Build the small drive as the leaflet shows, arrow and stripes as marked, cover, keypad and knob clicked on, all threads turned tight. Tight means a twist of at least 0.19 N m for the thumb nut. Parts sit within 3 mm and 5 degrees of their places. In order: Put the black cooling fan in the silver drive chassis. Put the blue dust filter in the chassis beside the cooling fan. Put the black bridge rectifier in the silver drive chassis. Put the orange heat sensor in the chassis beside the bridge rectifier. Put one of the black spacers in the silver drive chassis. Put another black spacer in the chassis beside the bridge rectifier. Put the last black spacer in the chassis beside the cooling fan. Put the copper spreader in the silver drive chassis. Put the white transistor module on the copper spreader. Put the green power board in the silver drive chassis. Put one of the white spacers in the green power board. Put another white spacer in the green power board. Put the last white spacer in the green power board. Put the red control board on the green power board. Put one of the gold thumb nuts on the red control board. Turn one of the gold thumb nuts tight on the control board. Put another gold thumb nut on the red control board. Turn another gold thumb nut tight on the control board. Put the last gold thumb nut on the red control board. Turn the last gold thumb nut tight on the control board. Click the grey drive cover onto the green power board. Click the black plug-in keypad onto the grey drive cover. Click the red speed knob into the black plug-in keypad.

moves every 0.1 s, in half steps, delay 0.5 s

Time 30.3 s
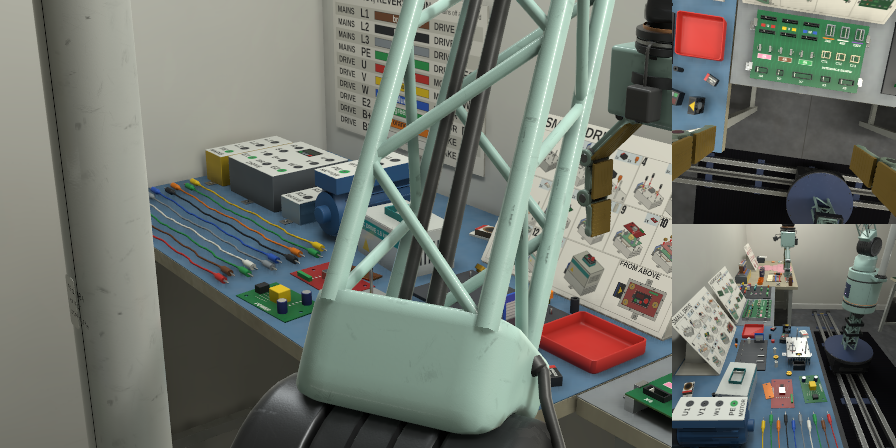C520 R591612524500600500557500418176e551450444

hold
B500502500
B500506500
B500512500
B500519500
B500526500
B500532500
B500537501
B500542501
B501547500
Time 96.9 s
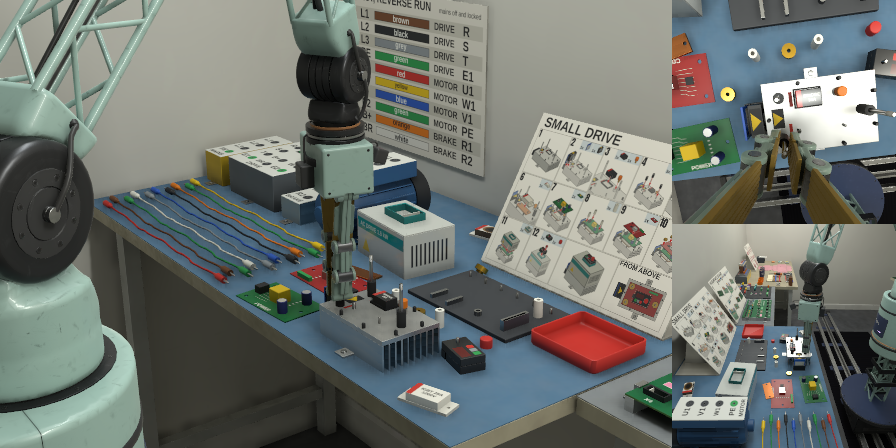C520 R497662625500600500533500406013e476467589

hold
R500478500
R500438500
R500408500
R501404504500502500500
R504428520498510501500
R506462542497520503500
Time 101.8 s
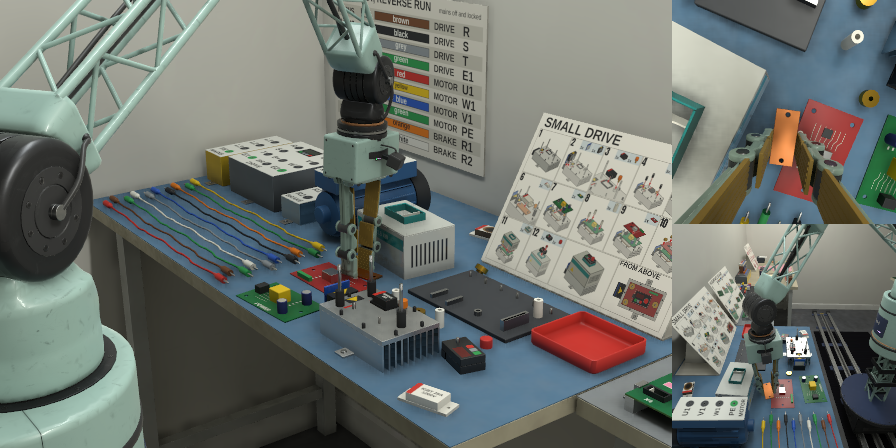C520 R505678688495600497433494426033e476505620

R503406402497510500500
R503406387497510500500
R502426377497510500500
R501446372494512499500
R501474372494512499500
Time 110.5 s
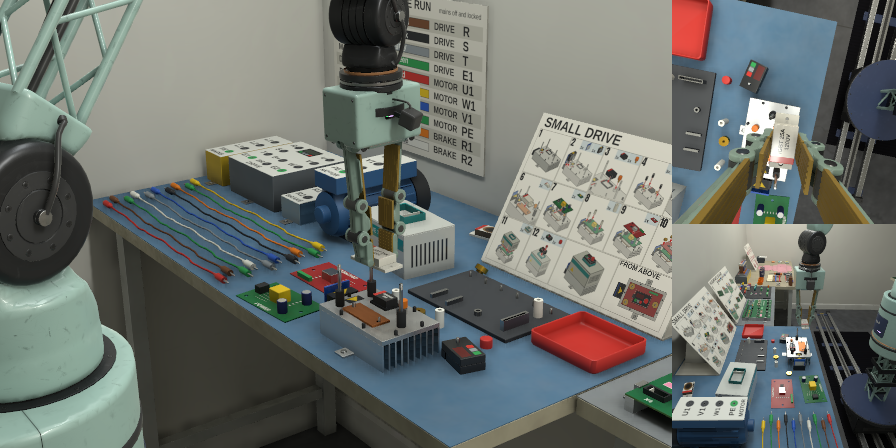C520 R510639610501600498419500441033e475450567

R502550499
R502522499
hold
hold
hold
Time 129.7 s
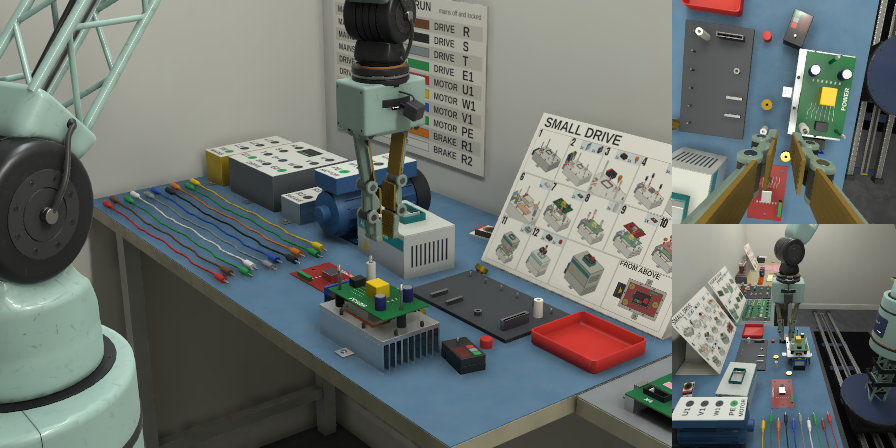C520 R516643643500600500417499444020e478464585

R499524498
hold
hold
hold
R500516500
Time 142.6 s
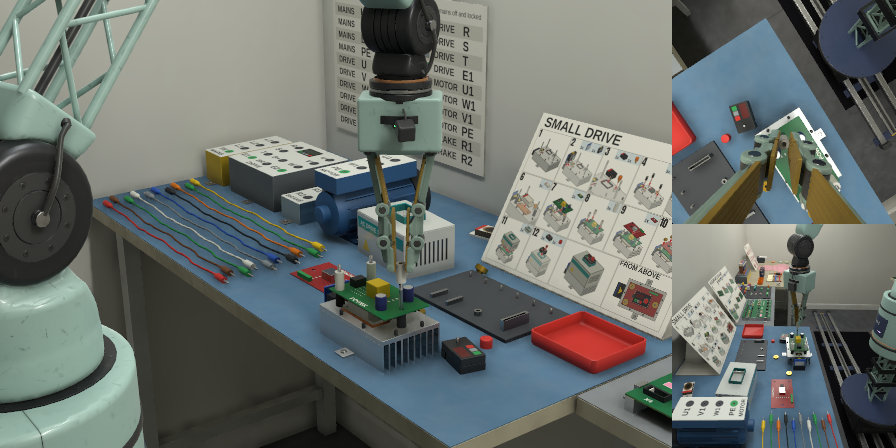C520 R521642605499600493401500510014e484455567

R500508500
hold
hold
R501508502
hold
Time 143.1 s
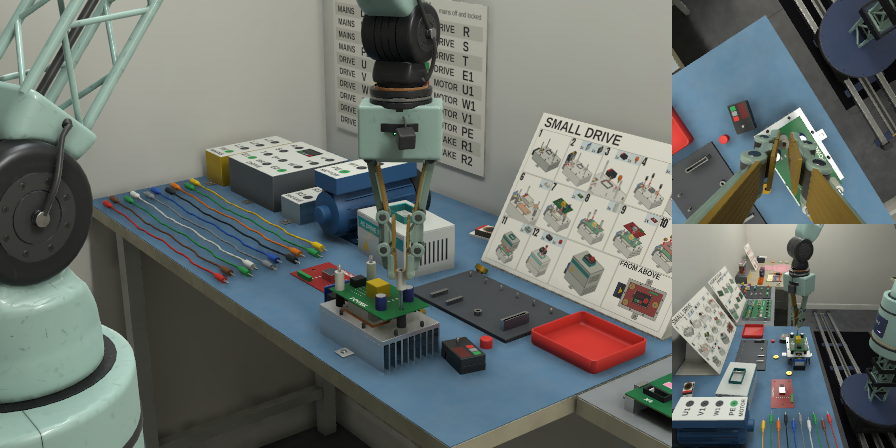C520 R521645605499600493401500510014e485457569

hold
R500508503
R498508501
hold
R497508500
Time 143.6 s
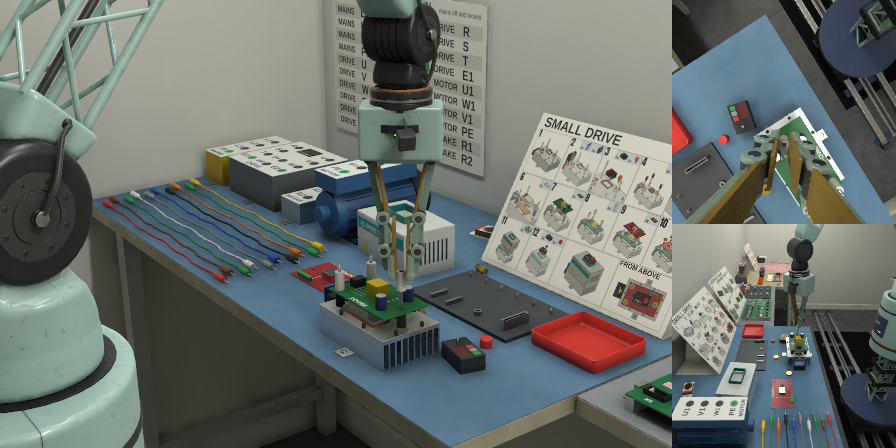C520 R521645605499600493401500510014e486457569

R499508498
R500506497
hold
R502498499
R503498500
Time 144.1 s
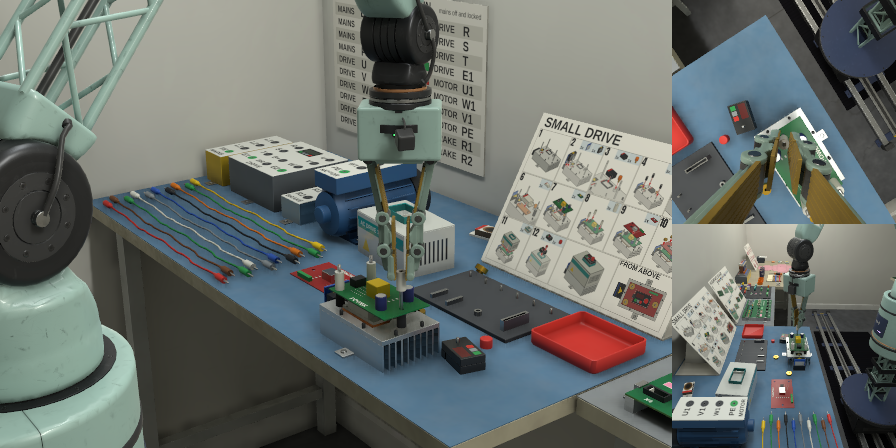C520 R521645605500600493401500510014e485457569

hold
R501500502
hold
R500500500
hold
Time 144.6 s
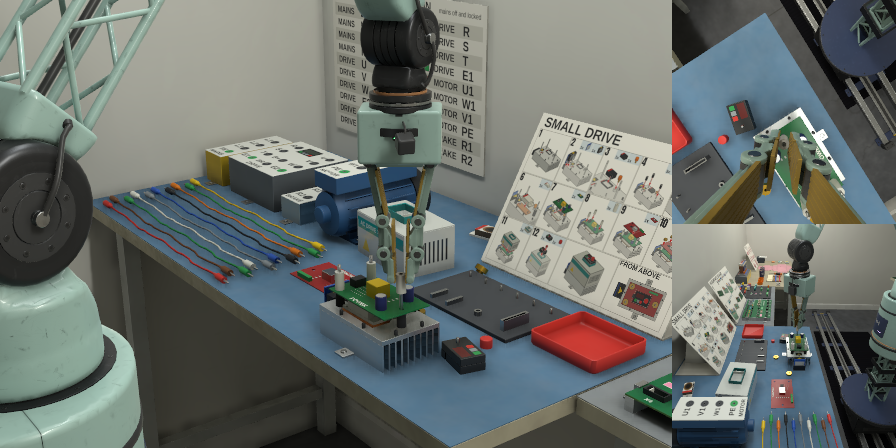C520 R521646605499600494401500510014e486457569

hold
R500524500
R500546500
R500540500
R500516500
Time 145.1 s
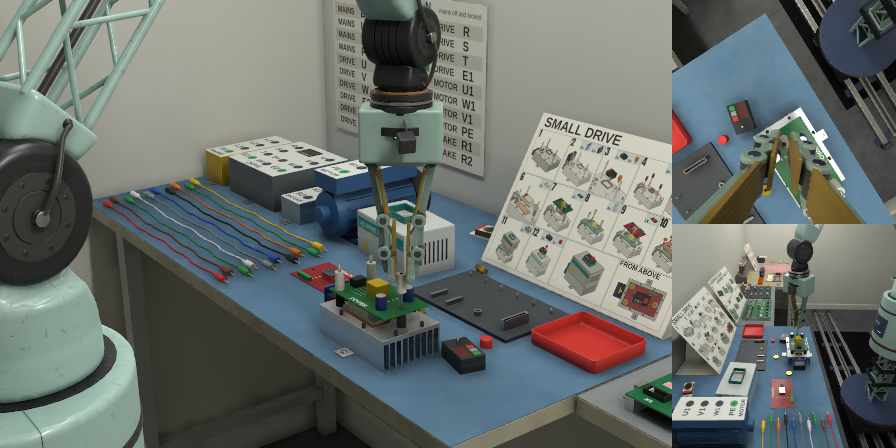C520 R521646605499600493401500510014e486457569

R500502500
hold
hold
hold
R500500500500500500510
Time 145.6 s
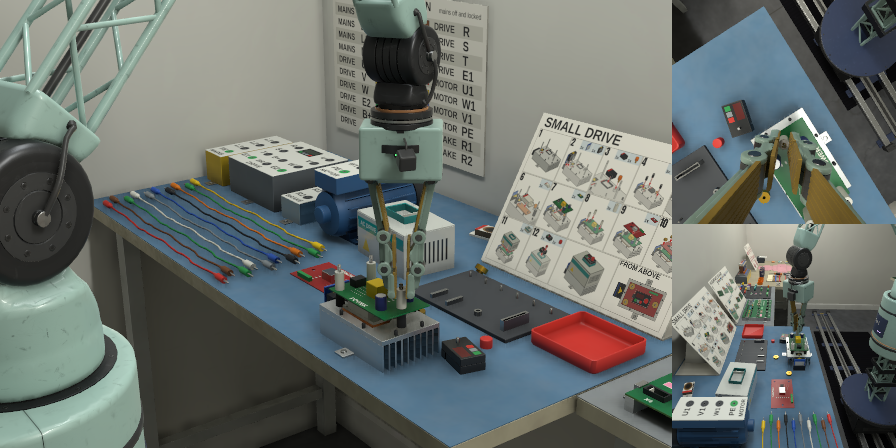C520 R521653605499600493401500510014e489462573

R500500500500500500507
hold
hold
R500480500
R500444500
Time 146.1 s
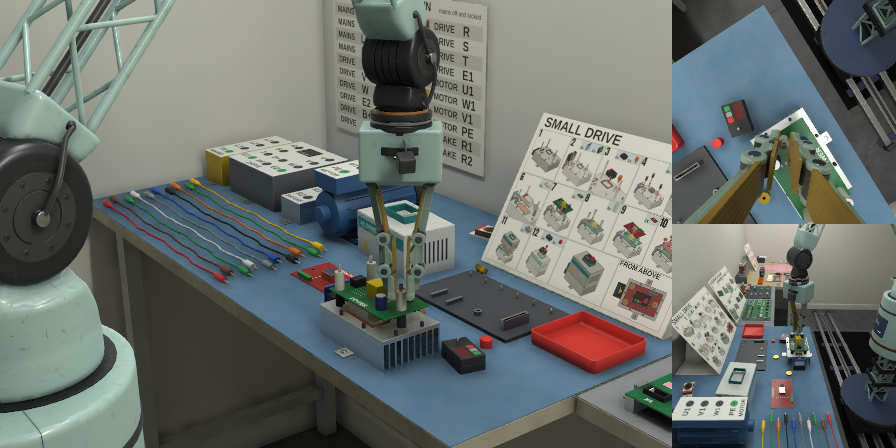C520 R521653605499600493401500510013e489462573

R497436505500498500500
R493466516500496500500
R488494539501490502500
R478498562501482502500
R470492587501476502519
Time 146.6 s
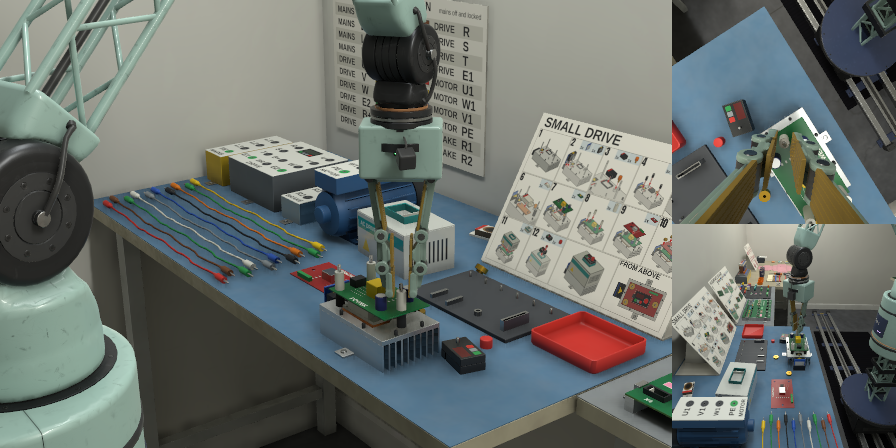C520 R521650605499600493401500510021e488461573

R464494607503472503500
R458494617504470502500
R457496621506468501500
R455504622507466502500
R457514621507468502500
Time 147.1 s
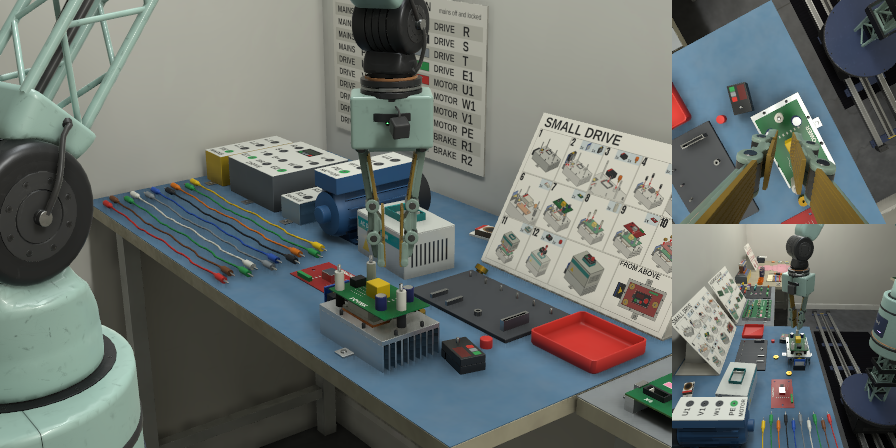C520 R517643615500600494400500500021e482456572

R459538621507468502500
R458570622507468502500
R462596611508470501500
R466600595508474501500
R474584570508480501500
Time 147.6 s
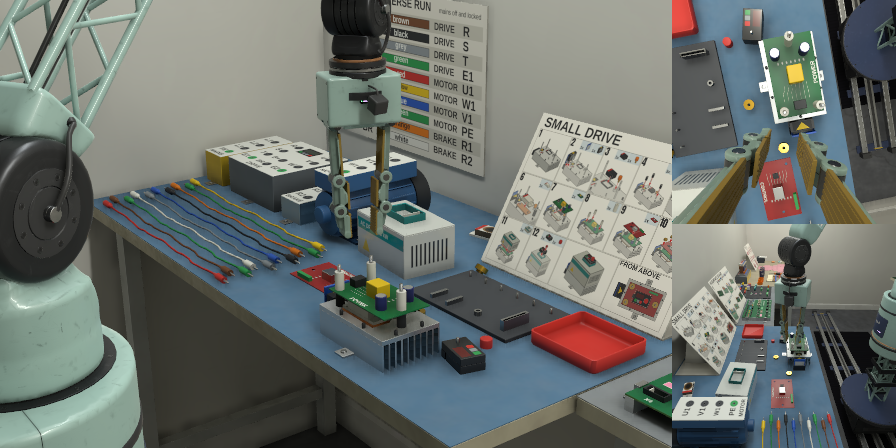C520 R506642647500600495404499471040e472463587

R485566548508488501500
R492538525508494501500
R498514510
R500504500
hold
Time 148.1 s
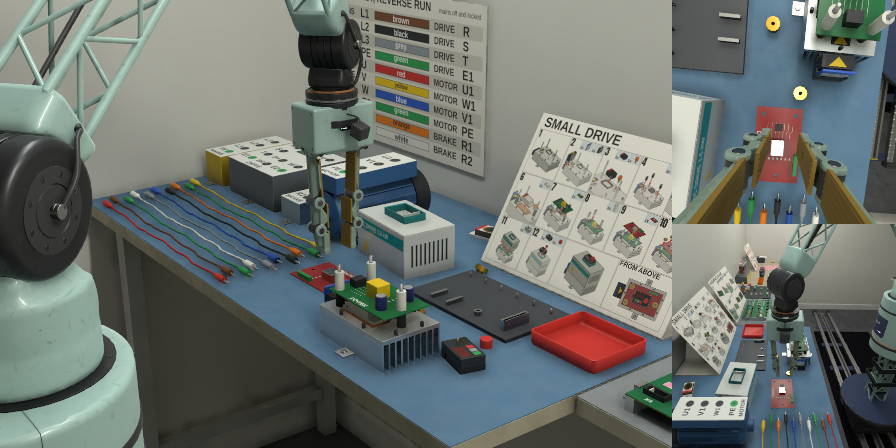C520 R495662676500600496416498446040e467483609

hold
R500514500
R500528503
R500536503
R500530500
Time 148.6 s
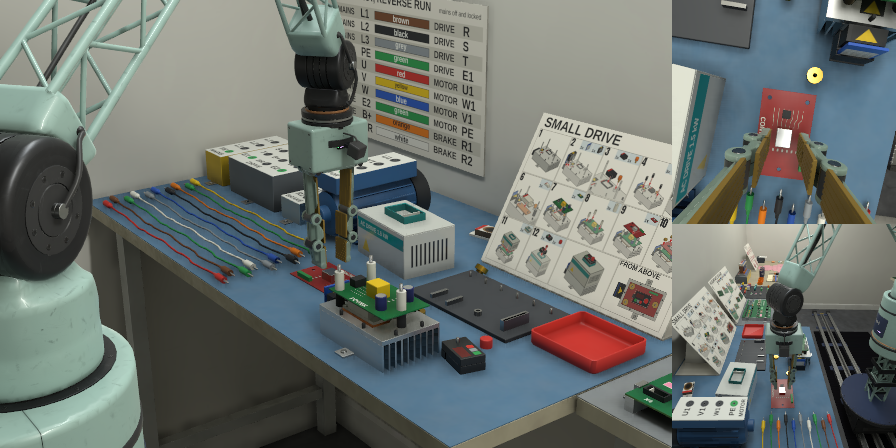C520 R493669681500600500418500442040e467491615

R500518500
R500510500
R500506500
hold
hold
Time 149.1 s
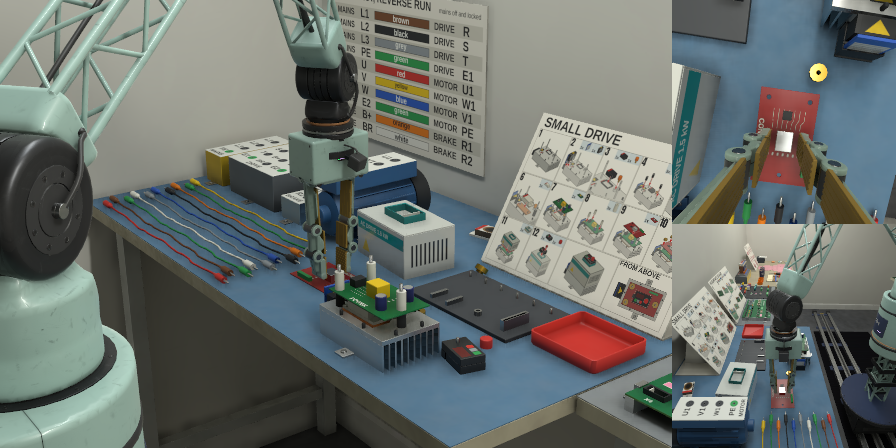C520 R493675681499600500418499442040e468494617

R500500500500500500477
hold
hold
hold
hold
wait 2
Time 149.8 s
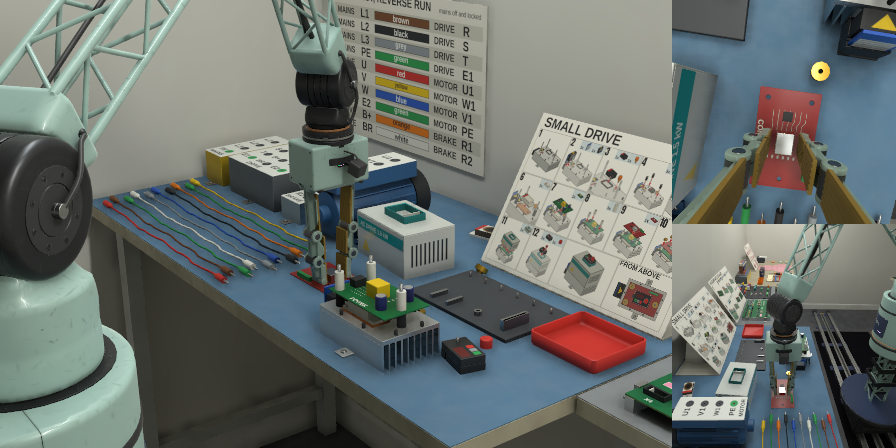C520 R493677681500600500418500442040e468496618

R500500500500500500492
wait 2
R503458495500492500500
R504418489500484500500
R505396475500470500500
R509404467497454500500
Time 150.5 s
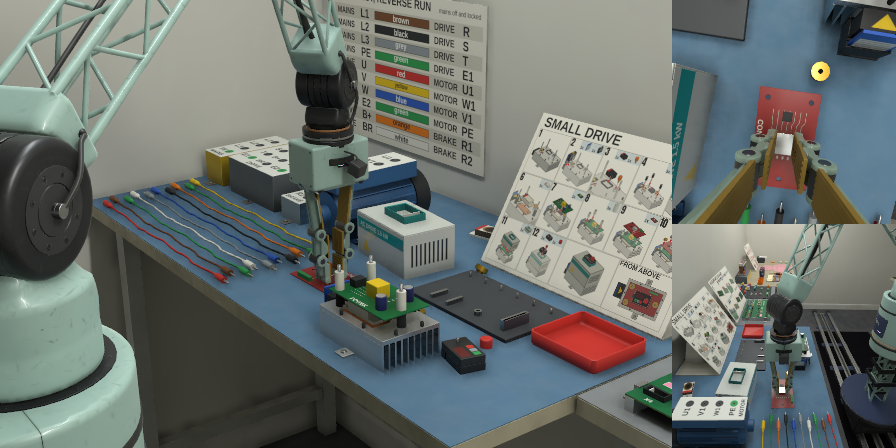C520 R493677681500600500418500442023e468496618

R513406456496440501500
R515406449497430500500
R515428446498426501500
R514450445496424501500
R517476445496422501500
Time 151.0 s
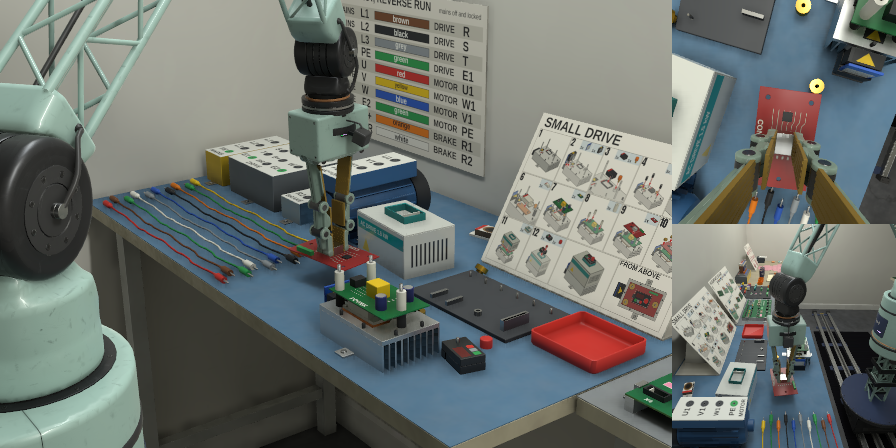C520 R495661678500600502430501429023e466485611

R517492445496424501500
R517500445497424500500
R515498446497424500500
R515498446499424498500
R515500446497426500500
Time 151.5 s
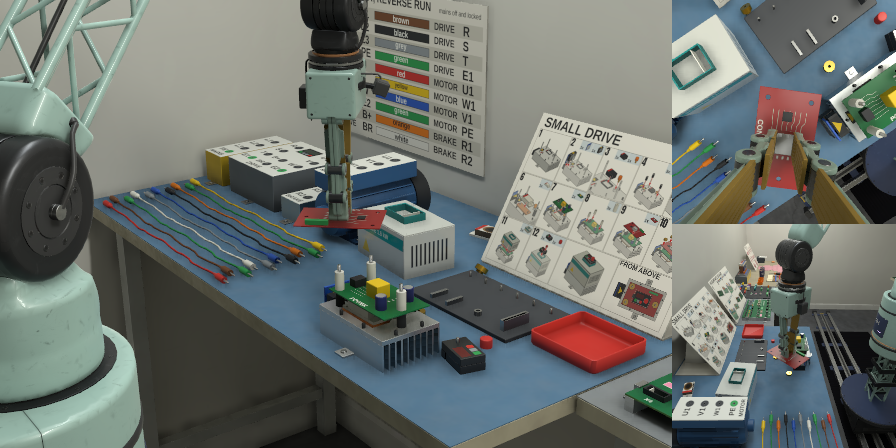C520 R498641664500600502490502400023e466467595

R515500446497426500500
R515500446497428500500
R515502449499428498500
R515502449497428500500
R515502449497428500500
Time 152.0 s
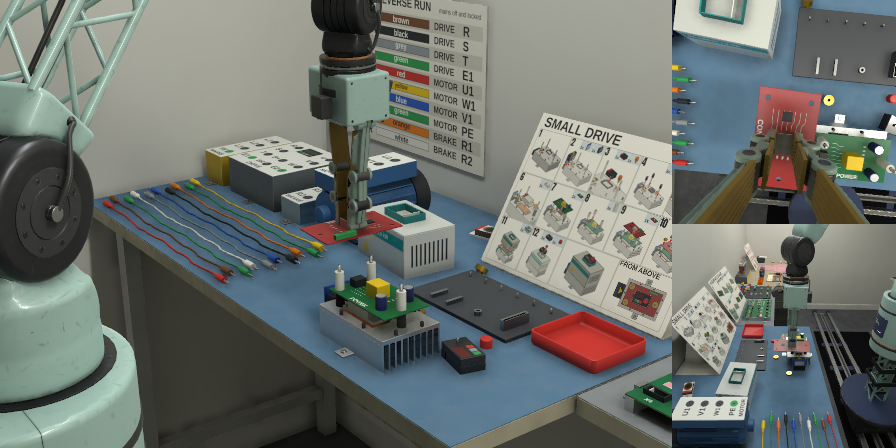C520 R503641649500600501559501419023e469462587

R515504449497428500500
R514504447499428498500
R515504449499430498500
R513502453497436500500
R511502460497444500500
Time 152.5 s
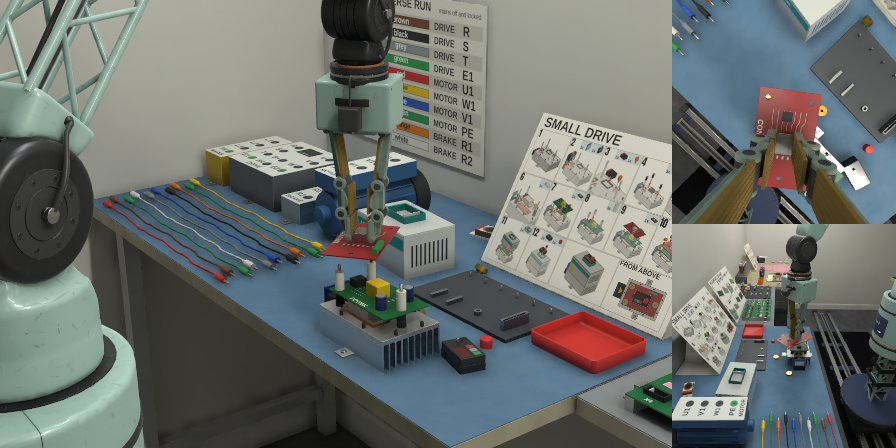C520 R507641634500600501597500476023e473458580

R509508470497456500500
R508518481499472498500
R502520490498486501500
hold
hold
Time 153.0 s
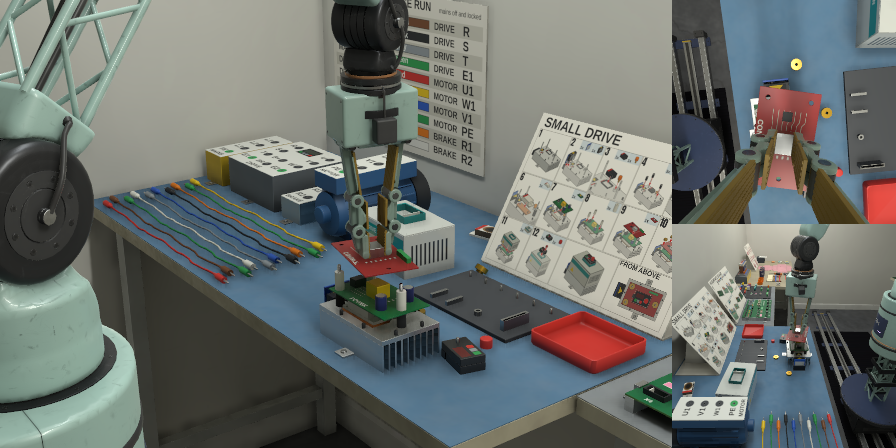C520 R511642621500600500592500540023e477455574

hold
hold
R500502500
R499506498
R499510498
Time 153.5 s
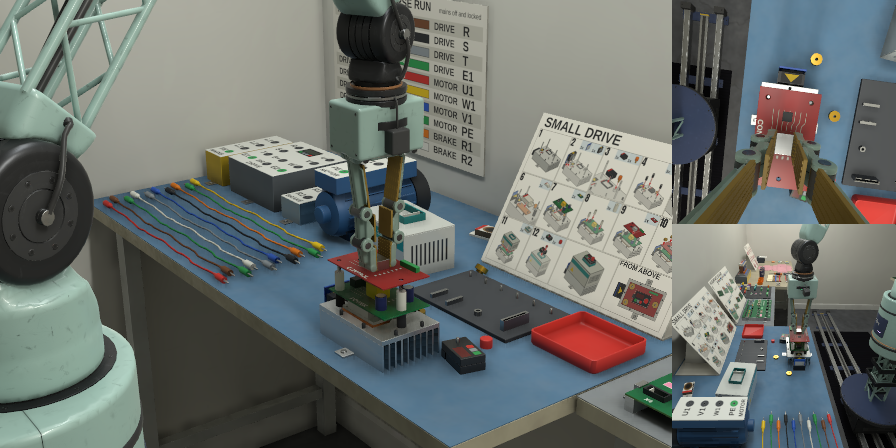C520 R512645617500600500583501556023e480456573

R500510500
R500514500
R500520500
R500514500
hold
hold
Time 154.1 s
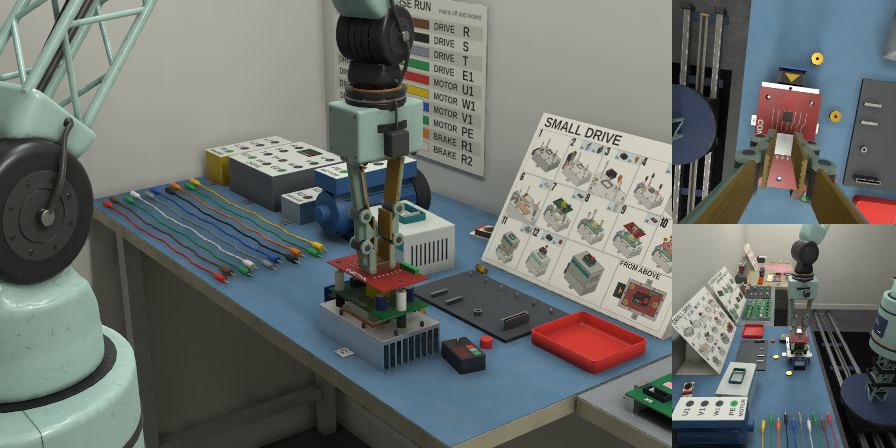C520 R512647617500600500583500556023e480457574

hold
R500502500499500498510
R500502500500500500507
R500502500500500500500
hold
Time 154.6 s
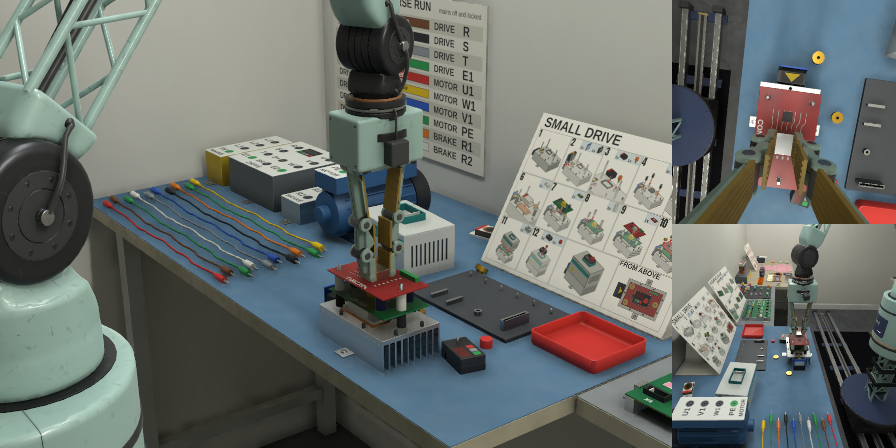C520 R512650617500600500583500556023e482459576

hold
hold
R500494500
R500470500
R501446502500498500500
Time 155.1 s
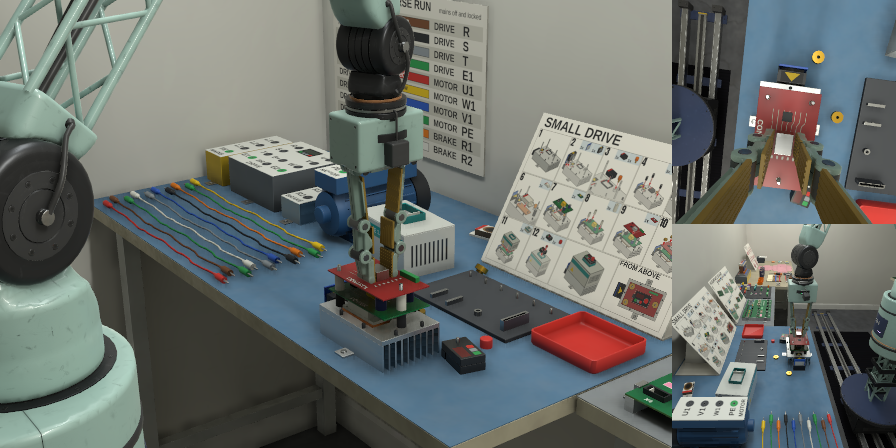C520 R512650617500600500583500556030e482459576

R508456509500492500500
R520484525500484500510
R539500548498470501500
R553498568500456500500
R560508577500450500500
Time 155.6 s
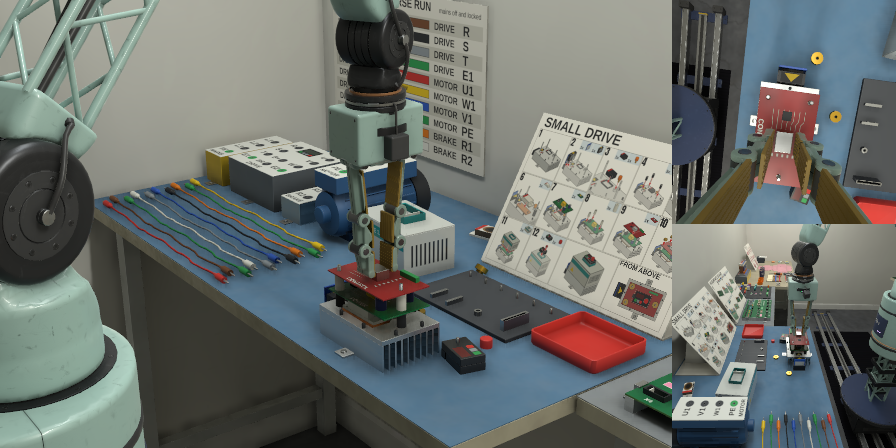C520 R512646617500600500582500557030e480458574

R558524574502452499500
R544556554502464499500
R527586533503478497500
R513598515505490496500
R503592503
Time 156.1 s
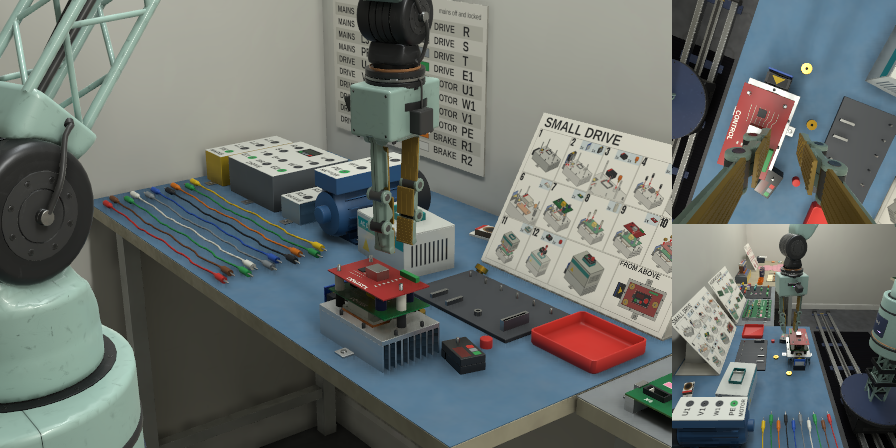C520 R522641629499600499564501577040e481458575

R499574498
R499552498
R499524498
R499508498502500499500
hold
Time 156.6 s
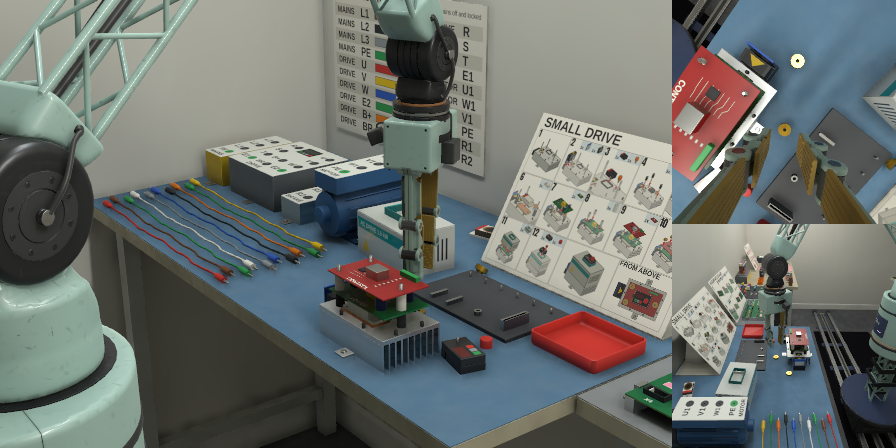C520 R530660640499600499543502590040e491475588

hold
R500510500
R500518500
R500522500
R498520501
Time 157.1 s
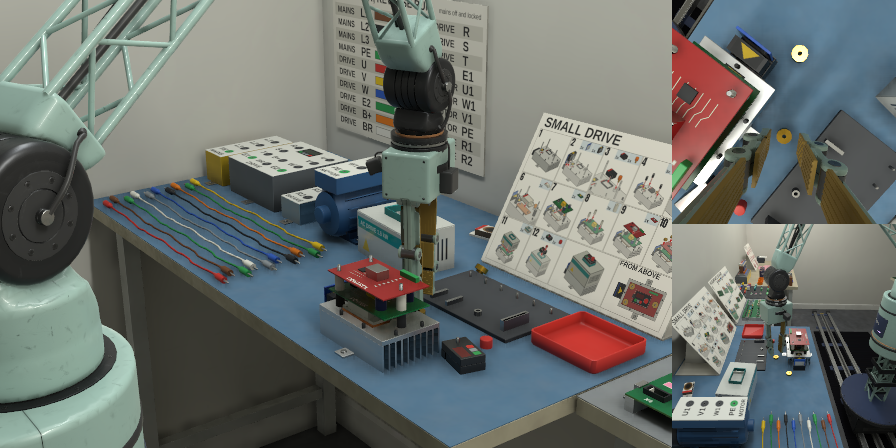C520 R530670639500600500543500590040e495483593

R498522501
R500524500
R502516499
R500508500
hold
